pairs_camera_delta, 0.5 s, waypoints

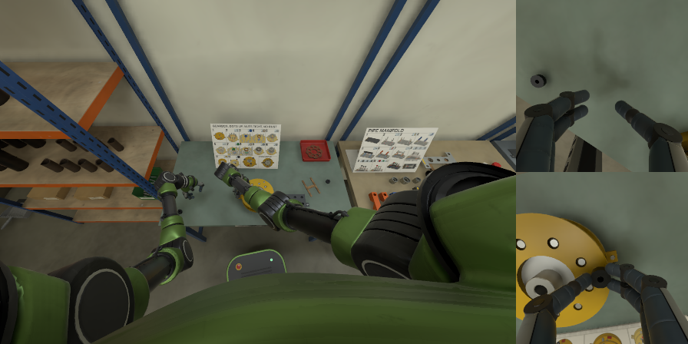R -89 115 996, -1 49 87, -99 -10 4, 17, tips 0 -21 144, 12 13 146, -12 12 146. L -353 118 979, 0 50 87, 79 -53 30, 35, tips 0 26 145, 12 -25 147, -12 -26 147. Base. Head -11 60. Camera 1828, 0 -50 -87

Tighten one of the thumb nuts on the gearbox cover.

R: position x=+2 y=-1 z=+0 rotation rx=-1.0 ry=+39.0 rz=+68.5 grip=-15 thumb thumb_x=+0 thumb_y=+31 thumb_z=-16 index index_x=+0 index_y=-27 index_z=-14 middle middle_x=+0 middle_y=-26 middle_z=-13 | L: grip=-1 thumb thumb_x=+0 thumb_y=+0 thumb_z=+0 index index_x=+0 index_y=+0 index_z=+0 middle middle_x=+0 middle_y=+0 middle_z=+0 | base forward=+0 left=+0 turn_left=+0.0
